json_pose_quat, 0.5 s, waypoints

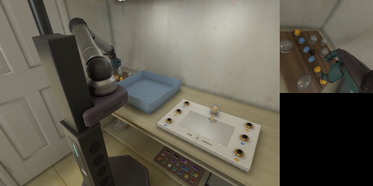R 523 463 124, 0 0 -100, 86 50 0, 42, tips 15 18 125, 23 75 125, 6 76 125, -10 40 66, -21 39 60. Base. Camera -309 -584 606, 64 59 -49, 65 -76 -5
{"arm": {"position": [0.523, 0.463, 0.124], "rotation": [0.001, -0.498, -0.867, 0.002], "gripper": 0.042, "thumb": [0.015, 0.018, 0.125], "index": [0.023, 0.075, 0.125], "middle": [0.006, 0.076, 0.125], "ring": [-0.010, 0.040, 0.066], "little": [-0.021, 0.039, 0.060]}, "base": [0.000, 0.000, 0.000]}

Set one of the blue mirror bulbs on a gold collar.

{"arm": {"position": [0.528, 0.526, 0.081], "rotation": [0.000, -0.473, -0.881, 0.000], "little": [-0.021, 0.039, 0.059]}}
